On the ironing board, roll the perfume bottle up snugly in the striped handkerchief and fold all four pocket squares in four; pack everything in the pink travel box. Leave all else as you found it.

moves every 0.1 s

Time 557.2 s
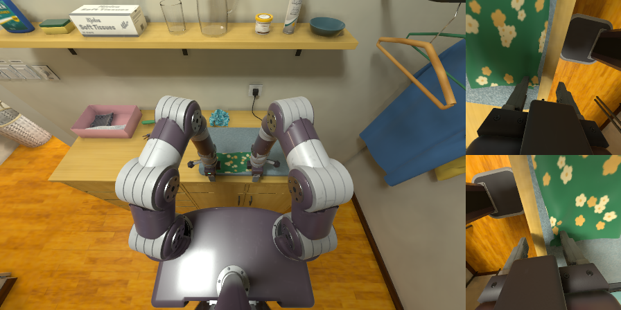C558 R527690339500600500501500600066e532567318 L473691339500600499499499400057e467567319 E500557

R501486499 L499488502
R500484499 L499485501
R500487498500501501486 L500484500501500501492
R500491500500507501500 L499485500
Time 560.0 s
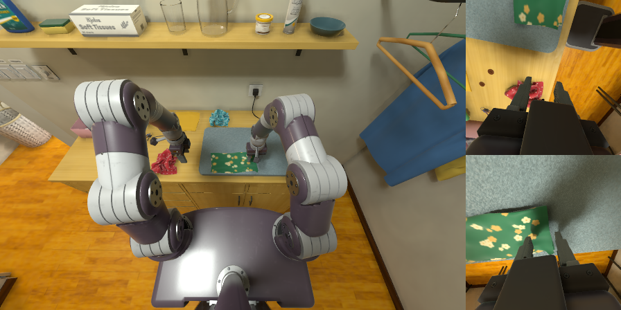C558 R527684358500600500600500502046e534568322 L441660349500600500499500400048e446548305 E500557

hold
hold
hold
hold
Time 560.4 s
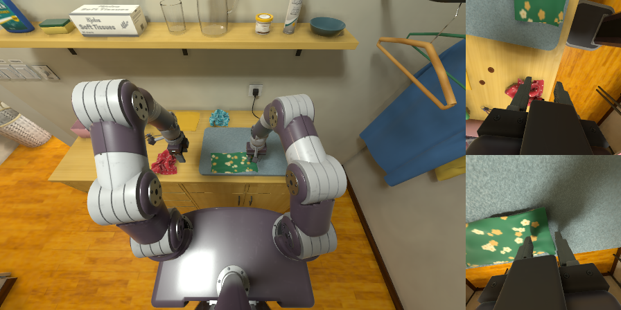C558 R527684359500600500600500499046e534568322 L440659349500600500499500400048e446548305 E500557

R499505499500498500500
R499510498500497500500
R499512498500496501500
R499511498500496501500
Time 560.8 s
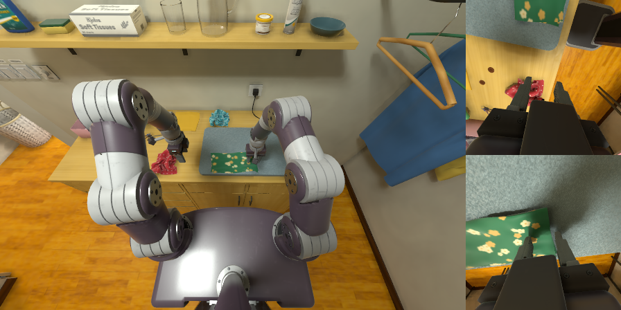C558 R526688359500600500600500503046e534571324 L440659349500600500499500400048e446548305 E500557

R499507498500497500500
R500502498
hold
hold
hold
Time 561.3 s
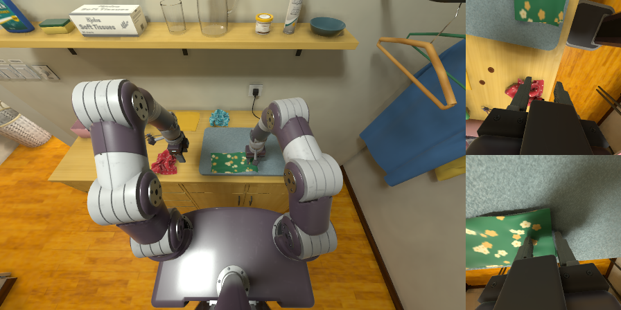C558 R526690358500600500600500505046e534572324 L440659349500600500499500400048e446548305 E500557

hold
R500500499
R500502499
R500502499
R500502499500500500492
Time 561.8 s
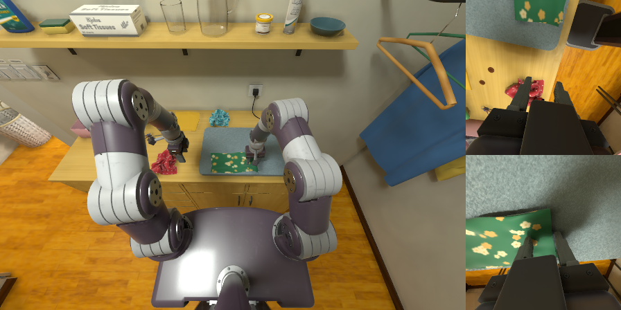C558 R526691358500600500600500505046e534573325 L440659349500600500499500400048e446548305 E500557

R499501499
R497501499500500500485
R496501499
R496502499500500500491
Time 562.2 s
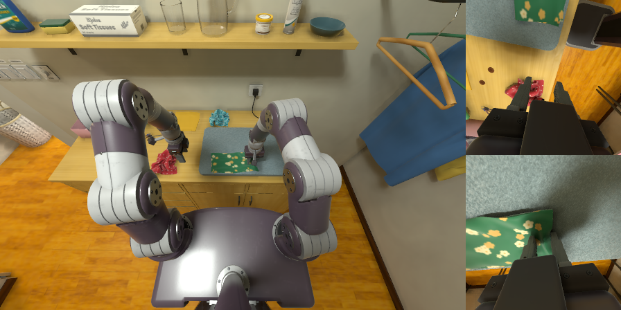C558 R525691359499600500600501505023e533573325 L440659349500600500499500400048e446548305 E500557

R496502499
R496502498500500500493
R495502498
R495502498500500500494
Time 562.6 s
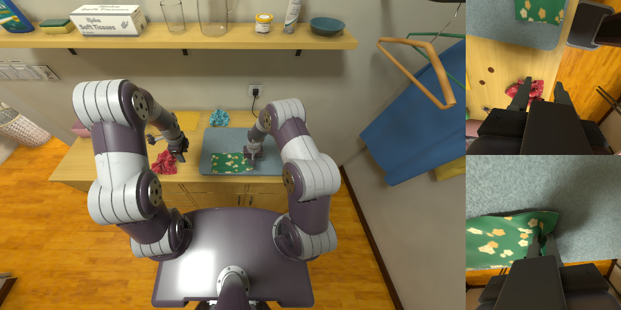C558 R523691358499600500600501505010e532573325 L440659349500600500499500400048e446548305 E500557

R495502499
R495502499500500500495
R495502498500500500495
R495502498
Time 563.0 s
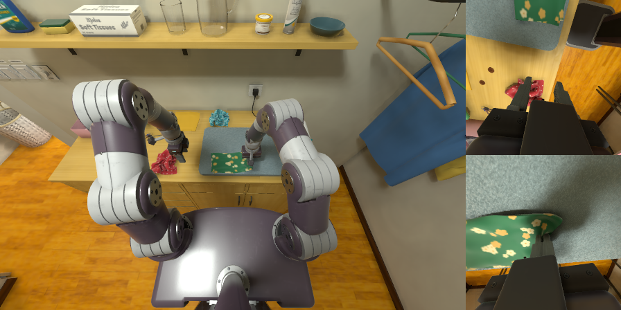C558 R521691358500600500600500505003e530573324 L440659349500600500499500400048e446548305 E500557

hold
hold
R499502498500500500490
hold
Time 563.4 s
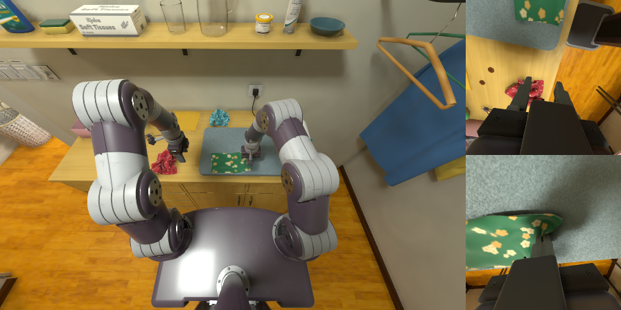C558 R521691358500600500600500505003e530573324 L440659349500600500499500400048e446548305 E500557

hold
hold
R497499498 L497499499
R496496499 L495499499
R495492499 L494499499
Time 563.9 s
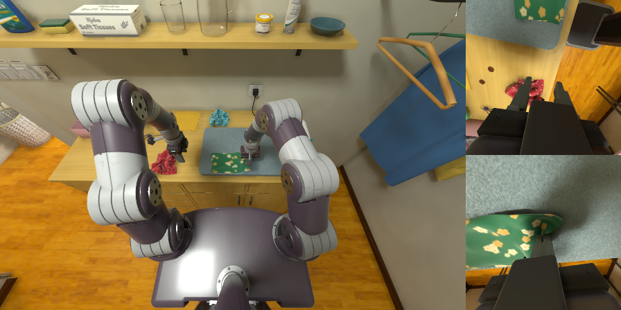C558 R520690358500600500600500505003e530573324 L439659349500600500499500400048e445548305 E500557

R495489499 L495499499
R494487499 L495500499
R493486499 L495500500
R492485499 L495500501
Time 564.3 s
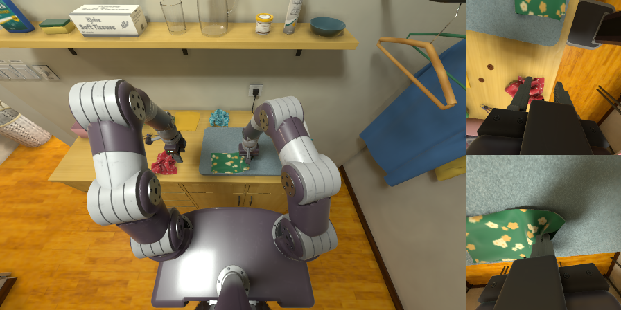C558 R517685358500600500600500505003e528569322 L437660349500600500499500400048e444548305 E500557

R491484499 L494500502
R489484498 L493500501
R486483498 L493501501
R484484498 L492501502
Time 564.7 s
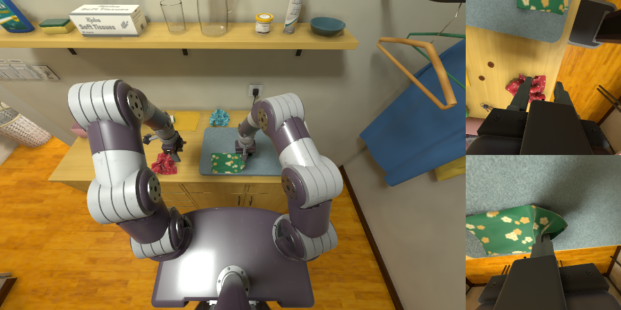C558 R512678358500600500600500505003e526565318 L434660350500600500499500400048e442549306 E500557

R482486499 L491500502
R481489499 L491500502
R480492498 L492500502
R480495499 L492500502
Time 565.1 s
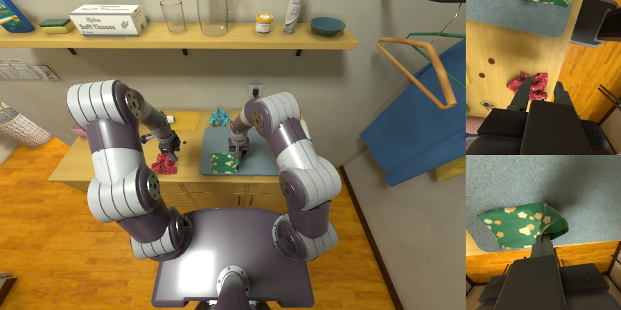C558 R504674358500600500600500505003e523563316 L430661351500600500499500400048e440550307 E500557

R480497498500500500500 L492500502
R480500498500500498500 L492501502
R480502498500500495500 L492500502
R481505499501500494500 L492500502
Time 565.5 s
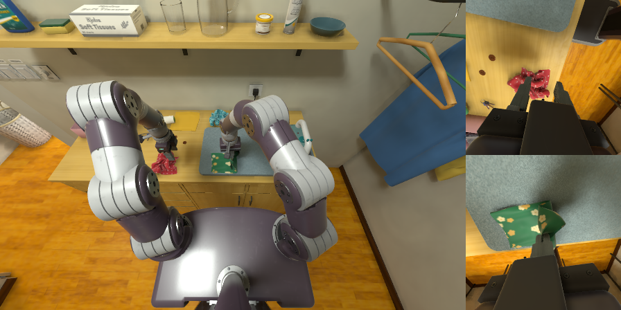C558 R495674357504600499600496505003e516566316 L426661353500600500499500400048e438551308 E500557

R481507498501500493500 L493500501
R482509498501500493500 L494501501
R482510498501500492500 L494500502
R484511498501500492500 L495500502
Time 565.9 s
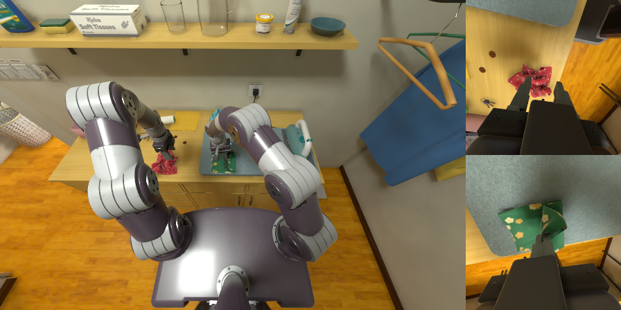C558 R487678357515599500599485505003e508573316 L423662354500600500499500400048e437552309 E500557

R485511498501500493500 L496500502
R487510499500500494500 L496499502
R489510499500500495500 L497499501
R491509499501500497500 L497499501
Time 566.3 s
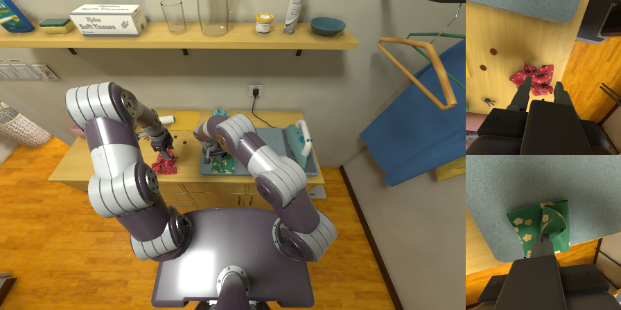C558 R481682357525597500597475505003e501581317 L421662355500600500499500400048e436553310 E500557

R492509498501500497500 L497499501
R493508499500500496500e488512503 L497498501e498502501
R495508499500500497500 L498499500e498502501
L499499500
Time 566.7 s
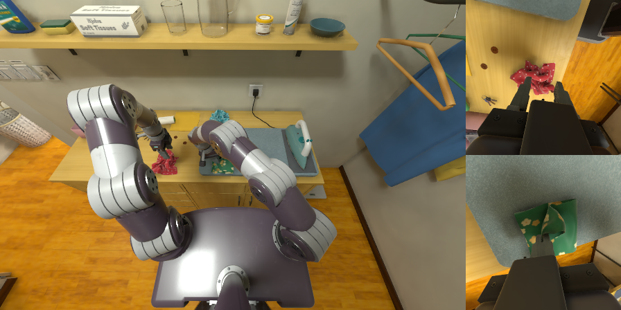C558 R477687357530595500595470505003e496587317 L419663356500600500499500400048e435555311 E500557

R501502498501500499500
hold
hold
hold
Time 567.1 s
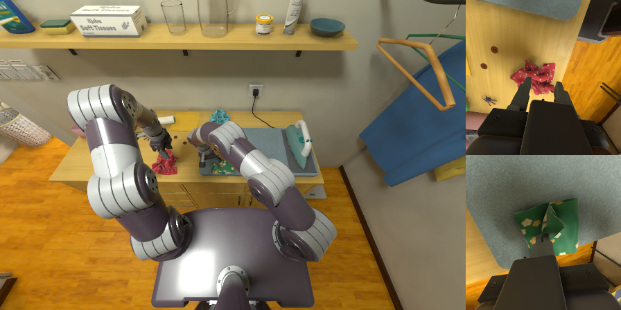C558 R477688356531595501595469505003e496588317 L419663356500600500499500400048e435555311 E500557

hold
hold
R499497500499499504531
R498496500499499508500
R498496500500500510500
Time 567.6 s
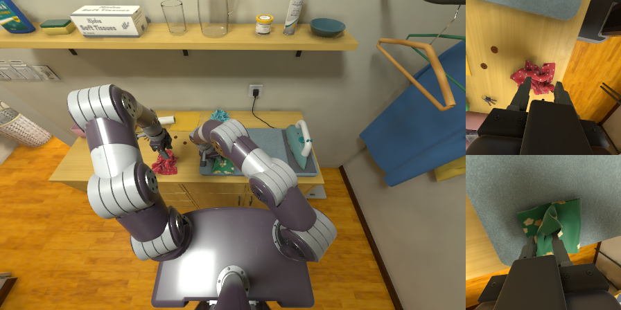C558 R477687357524597501597476506034e497586317 L419663356500600500499500400048e435555311 E500557

R499496500500500510538
R499496499500500511500
R499497499500500511500
R501497499499500512500
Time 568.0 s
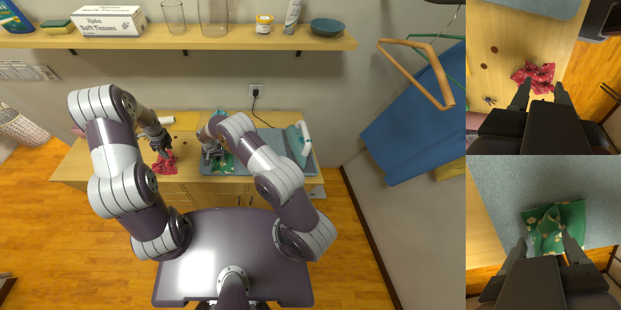C558 R476686357508600500599492506072e501580318 L419663356500600500499500400048e435555311 E500557

R502498499499500511500
R502498499499500507500
hold
hold
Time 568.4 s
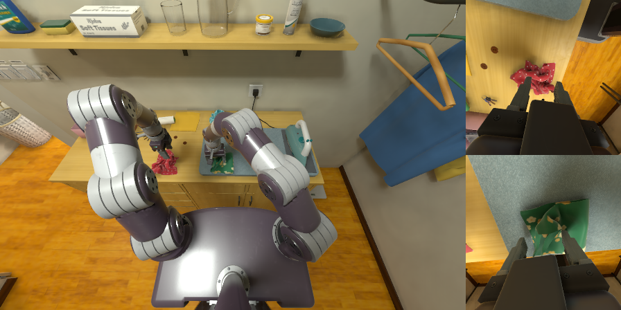C558 R476686357500600499600500506072e505578319 L419663356500600500499500400048e435555311 E500557

R500499499
hold
hold
Re498495503
R502499498
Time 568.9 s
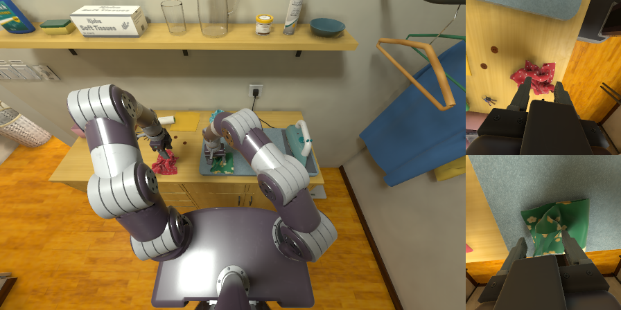C558 R476686357500600499600500506072e505578319 L419663356500600500499500400048e435555311 E500557

hold
hold
hold
hold
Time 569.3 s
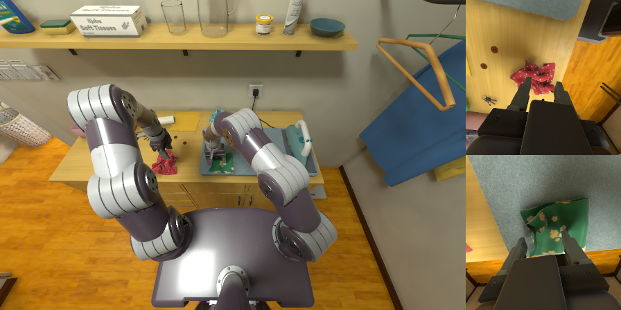C558 R476686356500600499600500506072e505577319 L419663356500600500499500400048e435555311 E500557

hold
hold
hold
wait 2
R502499512501500500500
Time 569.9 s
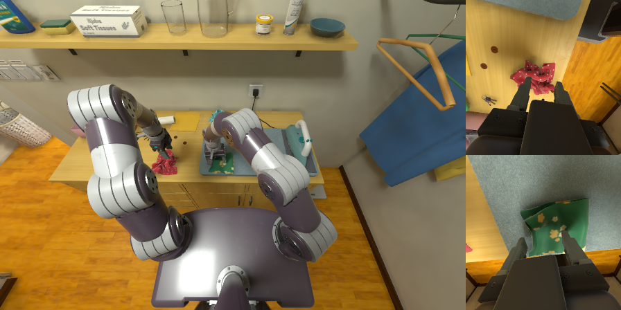C558 R476686356500600499600500506072e505577319 L419663356500600500499500400048e435555311 E500557

R503500524
R503501525
R502501520501501500500
R500501512
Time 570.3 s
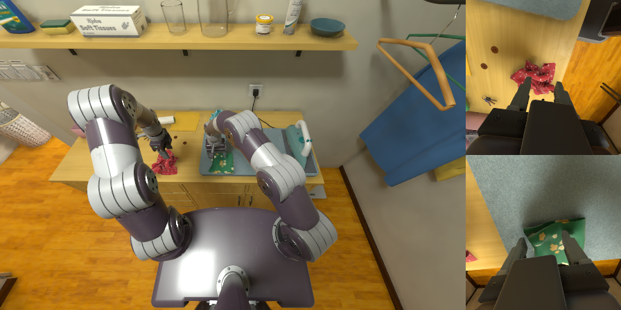C558 R477686366500600500600500505072e506583323 L419663356500600500499500400048e435555310 E500557

R497502507
R494503503
R492503502
R490502501
